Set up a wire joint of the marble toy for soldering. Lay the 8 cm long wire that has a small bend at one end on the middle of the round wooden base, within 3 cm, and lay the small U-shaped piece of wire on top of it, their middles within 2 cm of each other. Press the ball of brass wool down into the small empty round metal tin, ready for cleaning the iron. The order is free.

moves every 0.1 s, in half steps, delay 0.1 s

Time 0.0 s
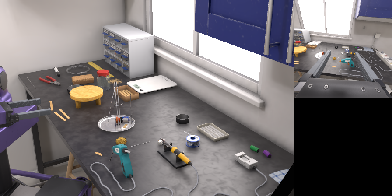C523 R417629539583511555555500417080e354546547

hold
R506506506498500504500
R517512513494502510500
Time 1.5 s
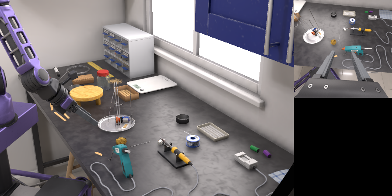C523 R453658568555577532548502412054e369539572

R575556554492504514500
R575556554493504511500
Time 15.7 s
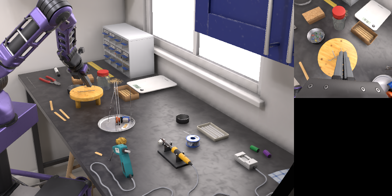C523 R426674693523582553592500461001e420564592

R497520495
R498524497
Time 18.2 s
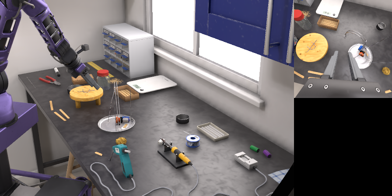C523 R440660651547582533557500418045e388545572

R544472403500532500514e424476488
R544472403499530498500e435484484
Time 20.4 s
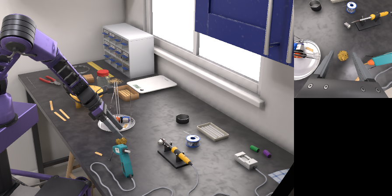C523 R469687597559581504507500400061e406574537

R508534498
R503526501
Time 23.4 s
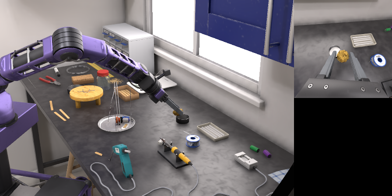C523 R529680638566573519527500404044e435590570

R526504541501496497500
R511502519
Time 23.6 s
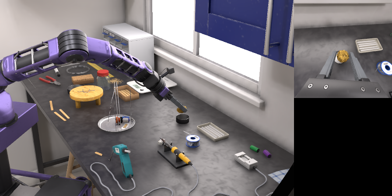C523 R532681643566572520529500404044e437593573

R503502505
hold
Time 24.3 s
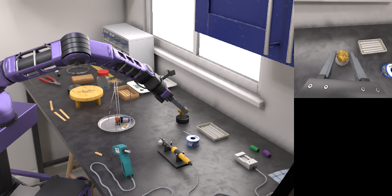C523 R533685644566572520529500404044e438597574

R500520500
R500510500
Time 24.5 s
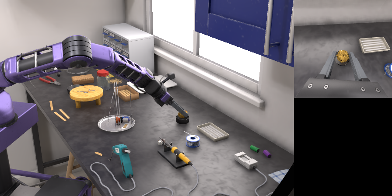C523 R532689644566572520529500404044e439598574

hold
R500502500500500500510
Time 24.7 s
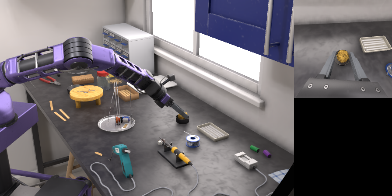C523 R532689644566572520529500404044e439598574

R499502498500500500508
hold
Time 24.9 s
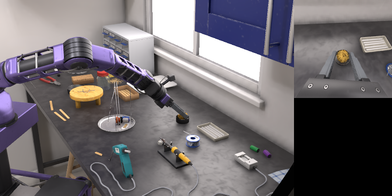C523 R532689644567572520529500404053e439599574

R500500500
R500498500
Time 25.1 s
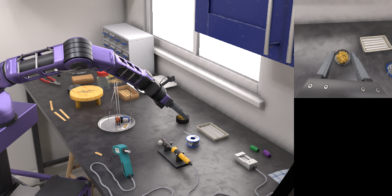C523 R532690644566572520529500404052e439599574

R500488500
R500478500500500500460e495490496
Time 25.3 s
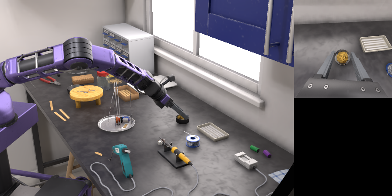C523 R532689644566572520529500404052e439598574

R500478500e495490496
R500484500e497492499
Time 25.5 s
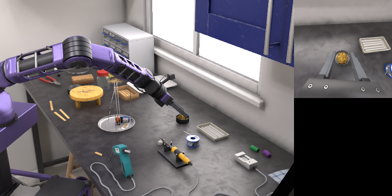C523 R532686644566572520529500404023e438597574

hold
hold
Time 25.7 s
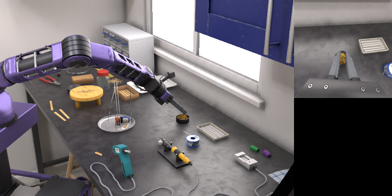C523 R532685644566572520529500404012e438596574

R500506500
R500512500
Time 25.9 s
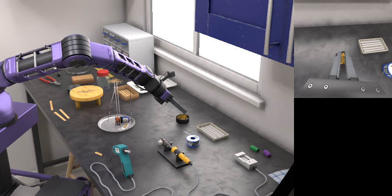C523 R532685644566572520529500404012e438596574

R500514500
R500512500
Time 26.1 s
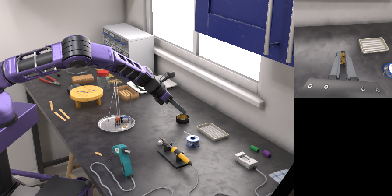C523 R532687644566572520529500404012e438597574

R500510500
R500510500
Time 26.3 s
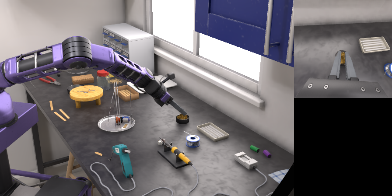C523 R532688644566572520529500404012e439598574

hold
hold
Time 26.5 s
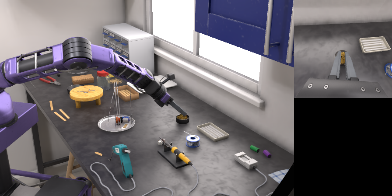C523 R532688644567572520529500404012e439598574

hold
R500488500
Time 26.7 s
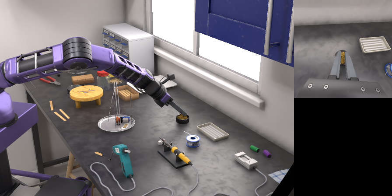C523 R532688644567571521529500404012e439598573

R496464500498500501527
R484436496
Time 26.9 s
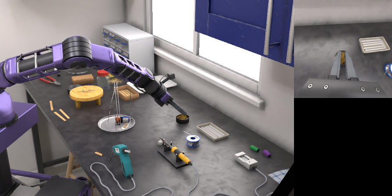C523 R532683644567572520529500404022e438595574

R469420490500500500540
R462416487500500500539
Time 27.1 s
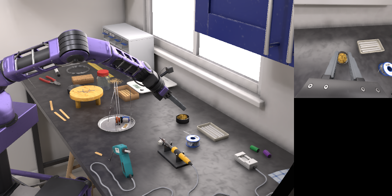C523 R529676643567572520529500404043e434588572

R462420490500500500537
R470440492e469454483
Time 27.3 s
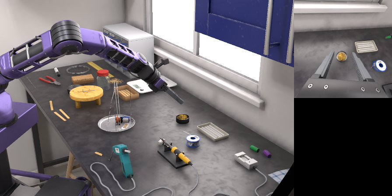C523 R525667641567571520529500404072e430580570

R478460494
R489482497
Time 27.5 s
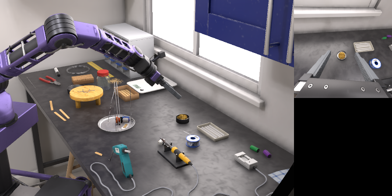C523 R522662641567572520529500404080e427577568

hold
hold
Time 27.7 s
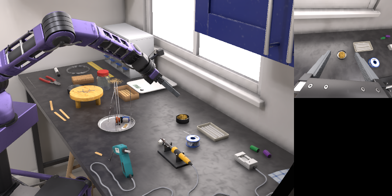C523 R522661641567572520529500404080e427576568

hold
hold
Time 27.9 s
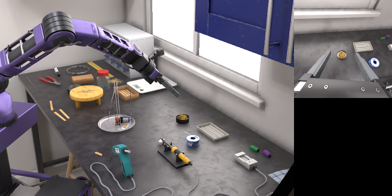C523 R522661641567572520529500404080e427576568

hold
hold
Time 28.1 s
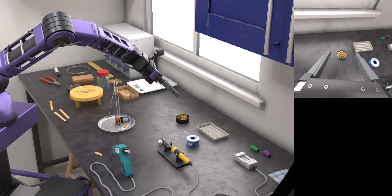C523 R522661641567572520529500404080e427576568

hold
hold
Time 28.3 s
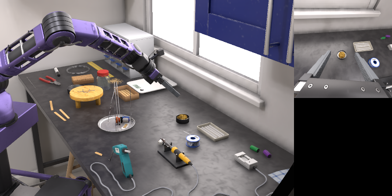C523 R522661641567572520529500404080e427576568

hold
